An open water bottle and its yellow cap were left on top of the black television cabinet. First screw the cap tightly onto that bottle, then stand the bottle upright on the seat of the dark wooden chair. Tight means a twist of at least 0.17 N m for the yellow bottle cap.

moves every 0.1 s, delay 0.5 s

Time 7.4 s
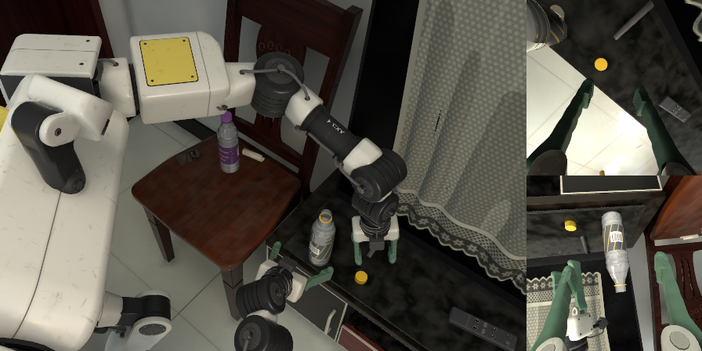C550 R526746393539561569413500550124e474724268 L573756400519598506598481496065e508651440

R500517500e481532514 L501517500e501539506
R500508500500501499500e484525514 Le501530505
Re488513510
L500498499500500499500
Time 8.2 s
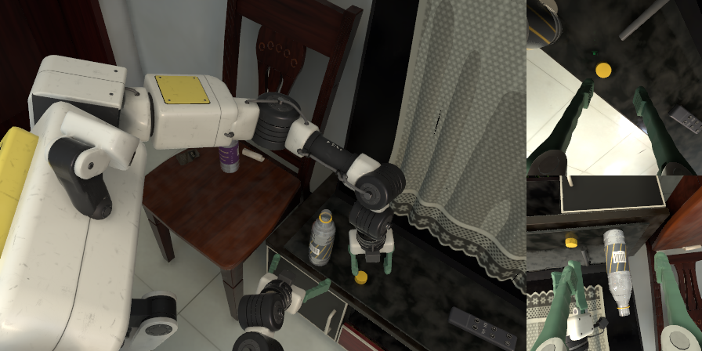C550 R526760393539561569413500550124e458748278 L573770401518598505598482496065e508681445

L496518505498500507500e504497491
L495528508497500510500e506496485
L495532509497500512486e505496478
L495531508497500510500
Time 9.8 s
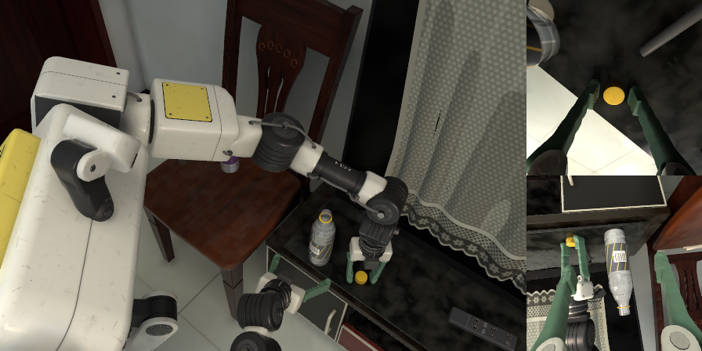C550 R526759393540561569413500550124e456748280 L570790405500600500600500496047e510685432

L500499500500499500500
L499490500500496500500
L499478501500493500500
L498464502500490500500e503480519
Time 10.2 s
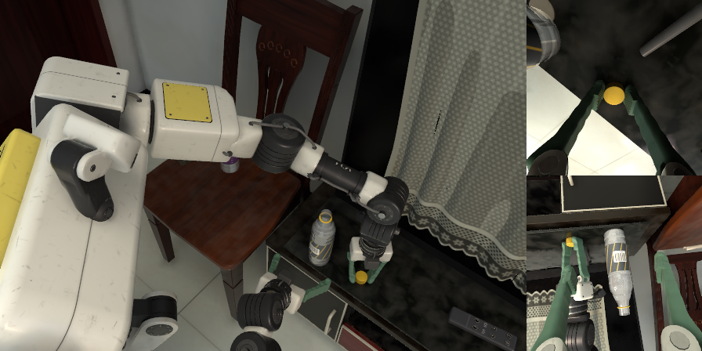C550 R526760393540561569413500550124e456748279 L570790405500600500600500496031e510685431

L497454502500486500500e505469520
L497448501500484501500e504460518
L496446501500483501500e504456514
L496445502500483501500e503453511
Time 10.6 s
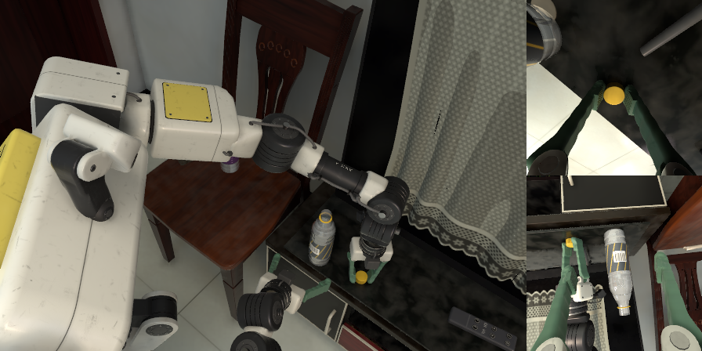C550 R526760393540561569413500550124e456748280 L570789405500600500600500499030e510684433

L496445502500483501500e501451509
R500500500 L496445502500483501500e499450506
R501499502 L494446502500482501500e496449505
R505497508 L490449505499481501500e493451509
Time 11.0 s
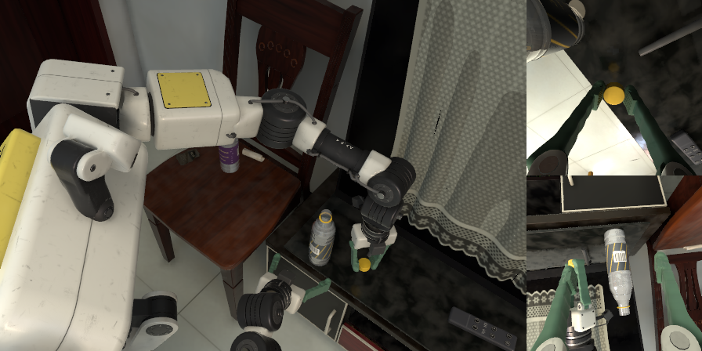C550 R526760393540561569413500550124e456748279 L569770405501600500598499517030e511672442

R509495516 L483456509499481501500e489454515
R513493524 L475467514500481501500e483460522
R516492528 L468477517500481501500e480463527
R514493526 L462488520500482501500e478475532
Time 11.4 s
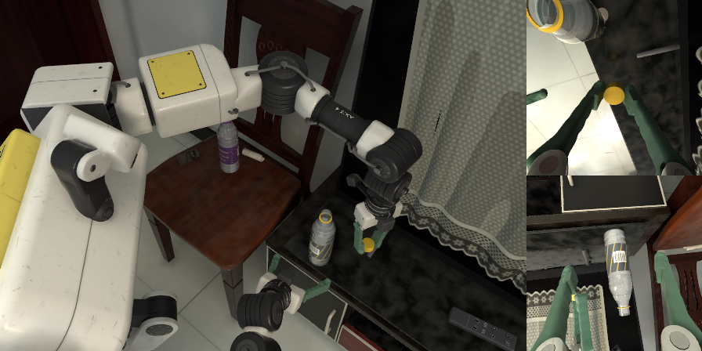C550 R526760393540561569413500550124e456748279 L567747406501600501591499541030e511652447

R510494519 L460495520499484501500e478489536
R505497510 L466500517499488501500e482498530
L477501513500492501500
L488501506500496501500
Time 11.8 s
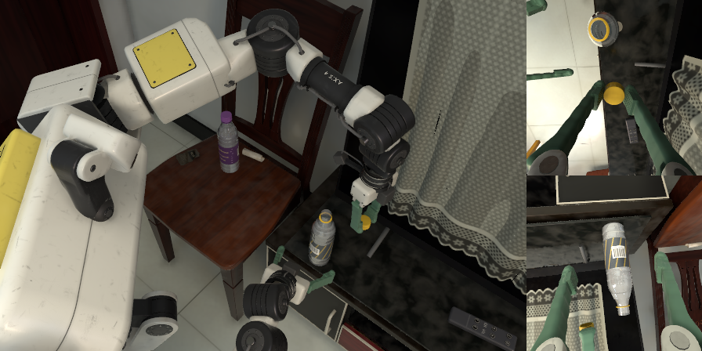C550 R530758400540561569413500550124e461747285 L560728410501600501576499565030e506632454

L496500502
R500500500
hold
R501501501 L500500500500499500500
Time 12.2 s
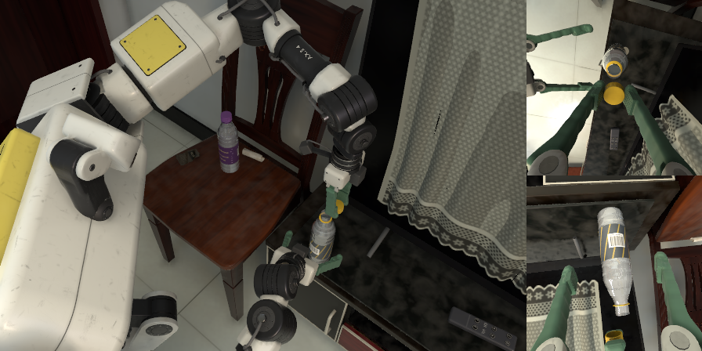C550 R535755408540561569413500550124e466743293 L545725418501600500559500581030e497626468

R503505506 L500500500500493500500
R506510512501499500500 L500500500500487500500
R510515519 L501501500500481500500
R513518524500500499464 L501501500500477500500e500498499
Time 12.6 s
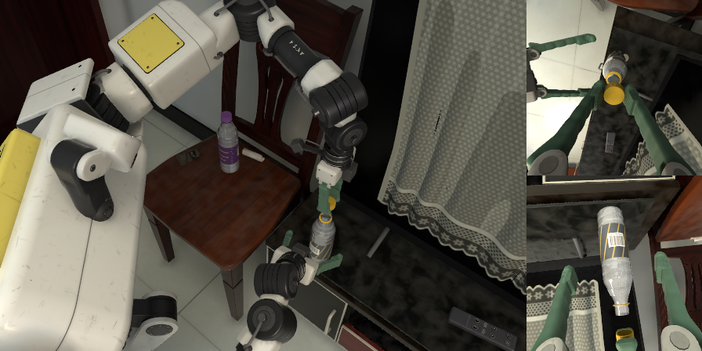C550 R535755408540561569413500550124e466744293 L541725420500600500556500583030e495626471

R513518524 L500500500500476500500
R511516520 L500499500500477500500
R509513516 L500500500500479500500
R506510512 L500500500500483500500
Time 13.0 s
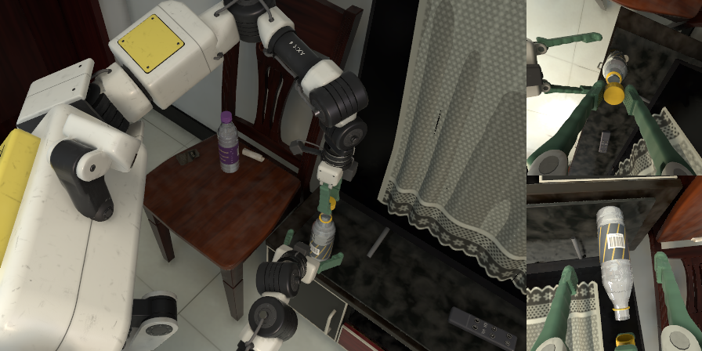C550 R536757410540561569413500550124e467743294 L541725420500600500550500587030e496627471

R503505506 L500500500500491500500
hold
R500500500
R500500500500500500460 L500500500500500500500
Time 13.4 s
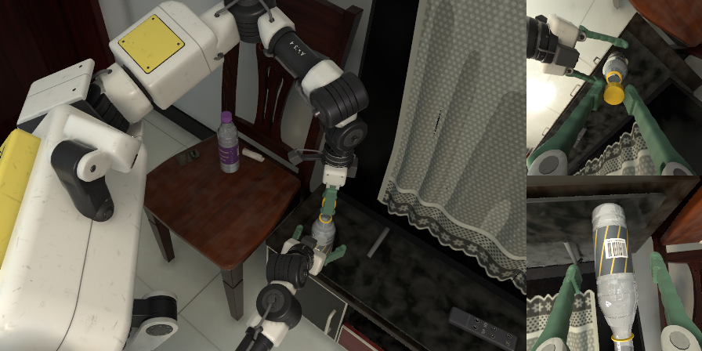C550 R541765420540560569413500550104e472739300 L542725419500600500515500599030e496627471

R500500500500500500460
R500500500500500500460
R500500500500500500460
R500500500500500500460
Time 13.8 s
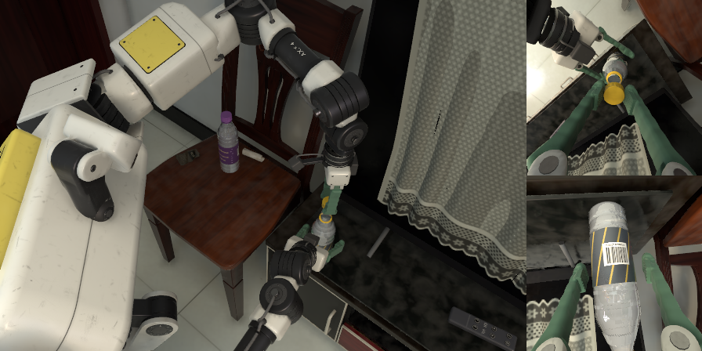C550 R543767423540560569413500550088e473738302 L542725419500600500499500600030e496628471

R500500500500500500490
R500499500500500500490 L500499500
R499495499500500500490 L500495499e499494498
R498490498500500500490 L499490498e498490497
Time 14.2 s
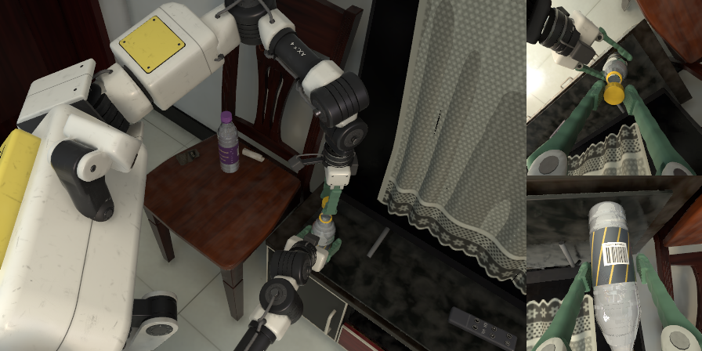C550 R543767423540560569413500550064e473738302 L542725419500600500499500600030e496628471

R496484494500500501490 L495486495
R493484490499500501500 L492487492
R493488489498500500500 L492490491
R494492491498500500500 L494493492e499491495
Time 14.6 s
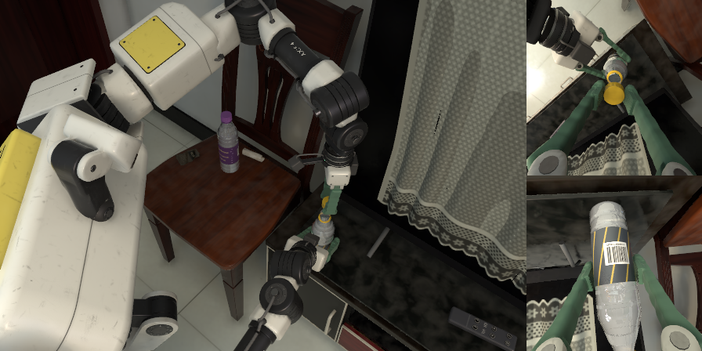C550 R543767423540560569413501550059e473738302 L542725419500600500499500600030e496628471

R496496495 L496497496e499493497
Le500498498
hold
hold
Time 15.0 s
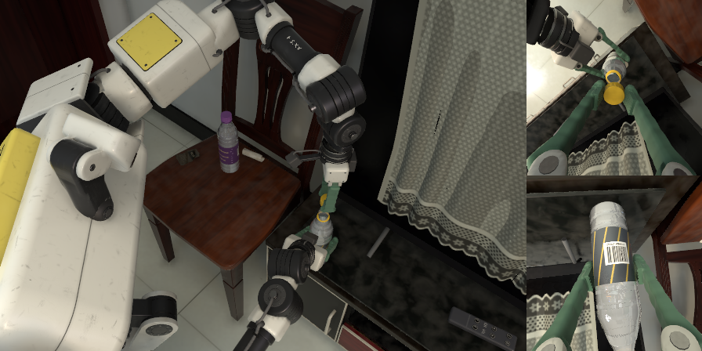C550 R541763420539562568413500550058e472738301 L540720417500600500499500600030e495624471

hold
hold
R500497500
hold
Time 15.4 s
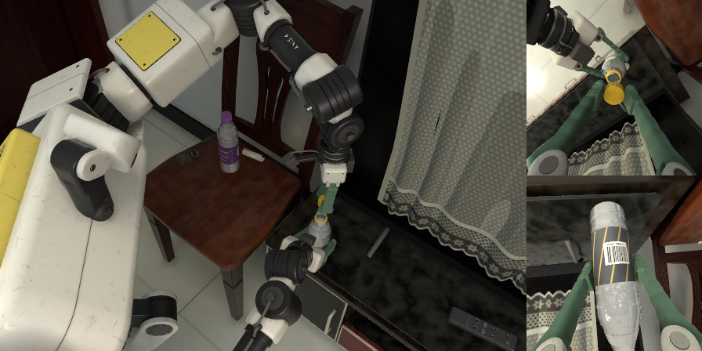C550 R540762418539563567413501550058e471739300 L538719416500600500499500600030e495622469

R499498500
hold
hold
hold
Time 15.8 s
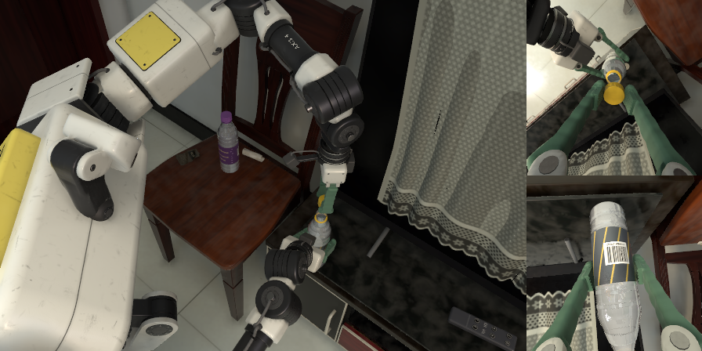C550 R540762418539563567413501550058e471739300 L538719416500600500499500600030e495622469

L498508499501500499500
L496517499
L496520499501500498500
L497517500
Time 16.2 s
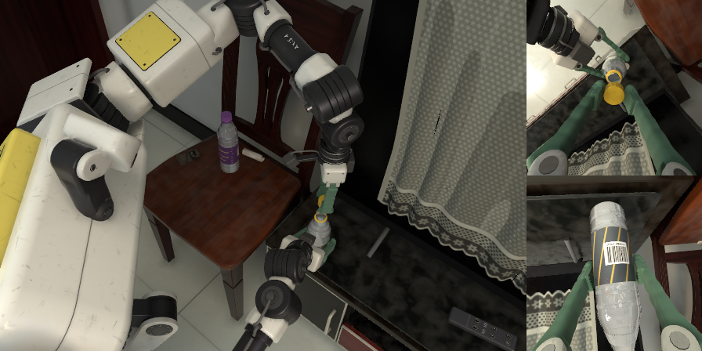C550 R539761418539563567413501550058e471739300 L538719416500600500499500600030e495622470

R500498500 L498513500
L499510500
L500508500e501502498
L500508500500501500500
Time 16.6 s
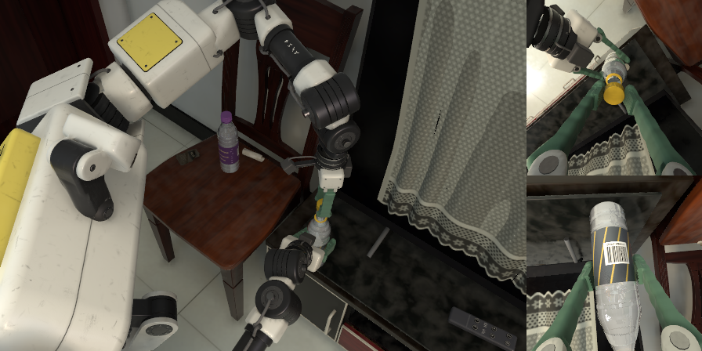C550 R539761418539563567413501550058e471739300 L537723415501600501499499600030e495624470

L500505499500508500500
L500502500501516500500
L500501500501527500500
L499501500501537500500e498490496
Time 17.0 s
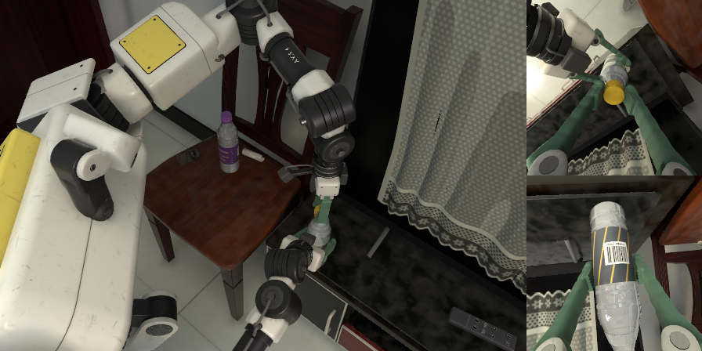C550 R540761418539563567413501550058e471739300 L537729415502600501499499600030e496628470

Re501499499 L499501500501544501500e499485493
L499501500501548501500
L500500500501550501500e499490496
L499502501501551501500
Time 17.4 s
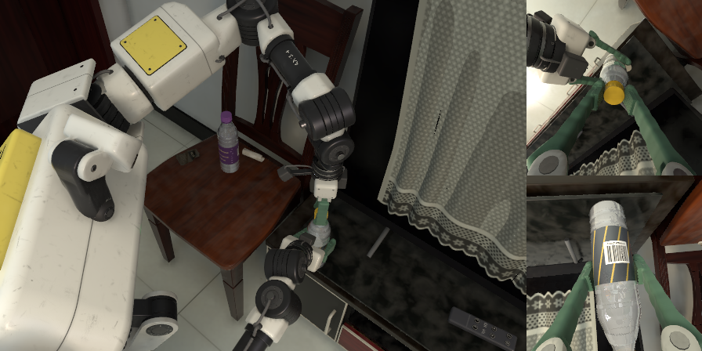C550 R540762418539563567413501550057e471740300 L537730415502600502515498599030e497628470

L500501500501551501500
L500501500501550501500e499491495
L500501500501550500500
L499500500501550500500
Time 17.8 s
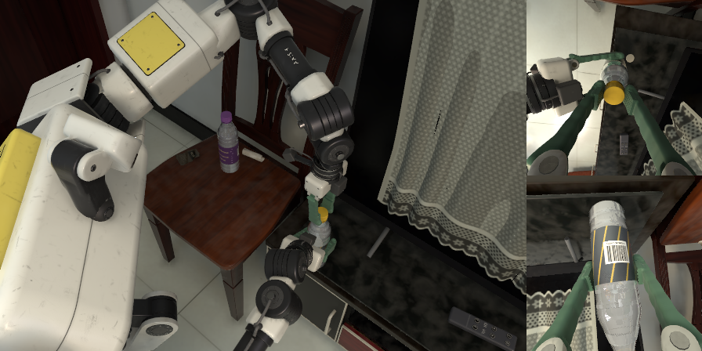C550 R540761418539563567413501550057e472739300 L537730415502600501572497569030e496623468

L499501500501550501500e499491494
L500501500501550501500
L500500499501551501500
L499500500501551501500e499492494
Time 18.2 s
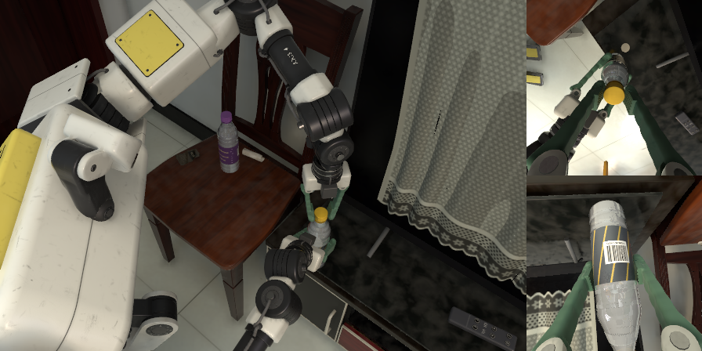C550 R540761418539563567413501550057e472739300 L537730415502600502600498501030e496620466

L499500500501550501500
L499500500501550501500e498490494
L499501500501550501500
L500500500501550501500e498490493
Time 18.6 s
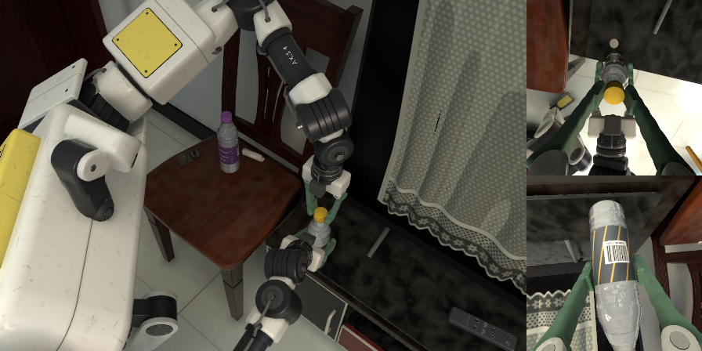C550 R540761418539563567413501550057e472739300 L537730415502600502575500434030e495616464

L500500500501550501500
L499500500501550501500
L499500500501549501500e498491492
L500500500501548501500
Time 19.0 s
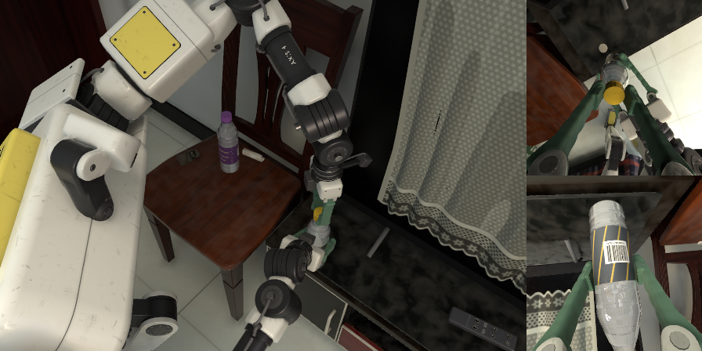C550 R539761419539563567413501550057e472739300 L537730415503600502510502400030e495612461

L500500500501548502500
L499500500501548502500e500499499
L499500500501542501500e501508509
L499500500501534501500e503516514
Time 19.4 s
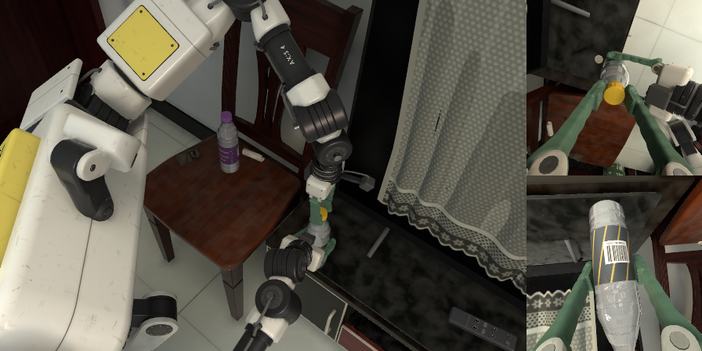C550 R539761418539563567413501550057e472739300 L537730415503600502440503420030e494608458

L500500501501527501500e503516513
L500500500501520501500e503513509
L500499500501512500500
hold
